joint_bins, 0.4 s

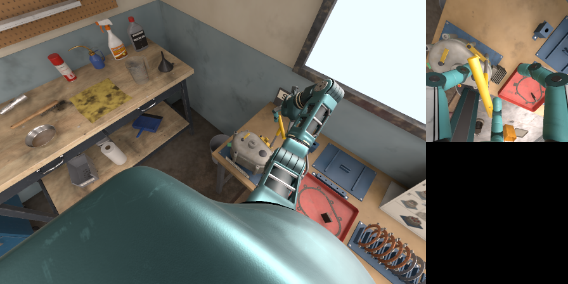R joints -10 48 67 36 -102 106, 619 151 284, 11 -6 -99, 7 -100 7, 78, tips 0 -49 153, 41 23 152, -40 23 152. Torso joints 829. Base. Camera 78 49 889, 36 37 -86, 72 -69 0

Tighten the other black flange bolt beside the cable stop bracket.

121 112 161 89 158 212 117 128 131 127 121 124 127 136 124 127 128 128 128 128
